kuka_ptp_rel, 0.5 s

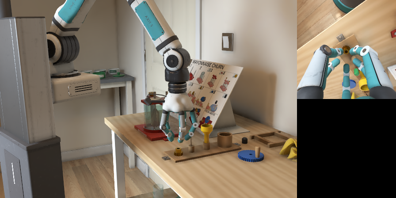R joints 69 31 115 1 33 -54, 233 -442 924, 1 0 -100, 97 -26 1, 37, tips 0 -27 147, 25 -8 147, 16 21 147, -16 21 147, -25 -8 147. Torso joints 746. Base. Camera -539 -1160 1285, 65 73 -22, 74 -67 -3

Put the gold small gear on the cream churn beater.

PTP_REL {A1 0.16, A2 1.74, A3 -0.94, A4 -0.06, A5 -0.18, A6 -0.30}
GRIP(37.1)
